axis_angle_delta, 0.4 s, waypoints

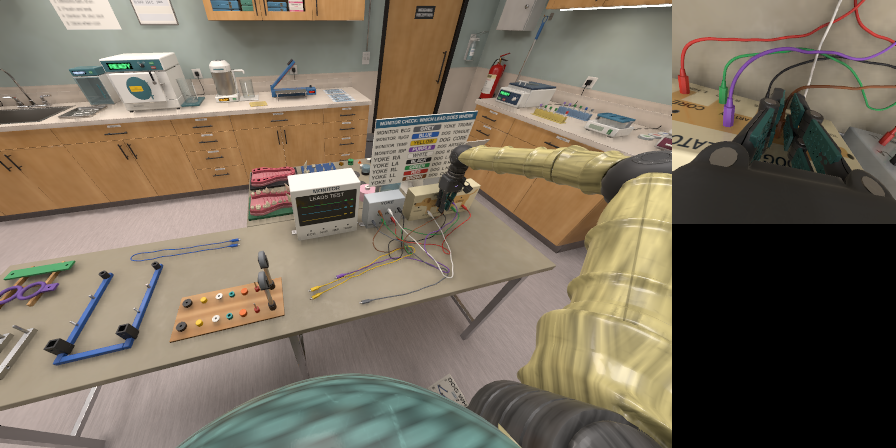R 771 -707 908, 2 -1 -100, 3 100 -1, 11. Base. Head -16 42. Camera 131 -25 1515, 72 -21 -67, -28 -96 0

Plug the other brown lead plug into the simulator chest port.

position: -0.1 0.0 0.0; rotation: 0.14 -0.05 0.99 0.6; gripper: 2.3
head: 0.1 0.0
